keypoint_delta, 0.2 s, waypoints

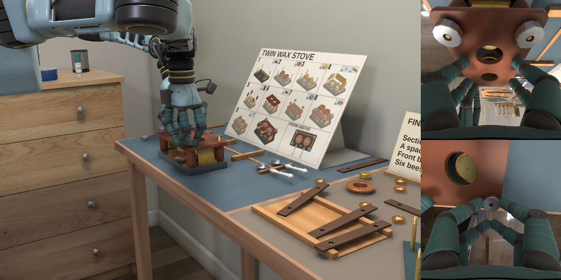R -68 272 976, 0 100 0, 58 0 -82, 18, tips 18 -16 131, 19 18 131, -19 5 127, -19 -6 127. L -69 267 1093, 24 88 -41, 86 0 51, 59, tips 18 37 131, 19 -38 131, -19 -38 131, -19 38 131. Base. Camera 1179, -1 27 96, 100 3 0

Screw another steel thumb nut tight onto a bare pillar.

R497501511522501492477501508t500514494i500475489m500489494r500511494 L500513500507500504494500496t501504500i500496501m500500500r500501500
